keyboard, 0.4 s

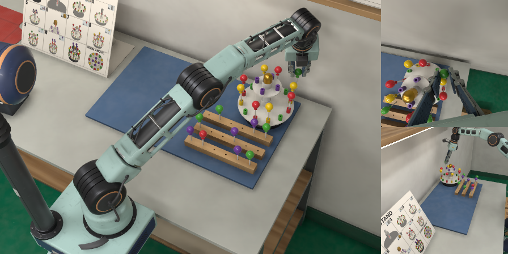R 275 1229 1180, 8 95 30, 100 -6 -6, 24. Base. Camera 1421, -4 78 62, 100 6 0

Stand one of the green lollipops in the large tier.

> a25 f16 w10 q5 x4
